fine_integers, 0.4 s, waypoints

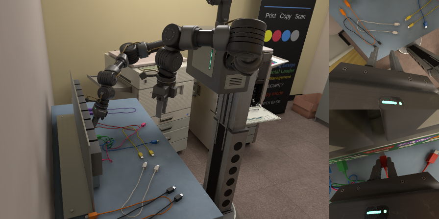R 684 -155 63, 40 0 -92, 0 -100 0, 17. L 481 322 351, 6 -6 -100, -70 -72 0, 32. Base. Camera 827 1155 789, -36 -83 -43, -93 37 6
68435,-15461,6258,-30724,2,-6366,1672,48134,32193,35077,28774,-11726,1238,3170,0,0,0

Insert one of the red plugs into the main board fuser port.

70444,-15520,6351,-30671,-38,-6765,0,48102,32168,35084,28775,-11726,1237,3169,-15,0,-4
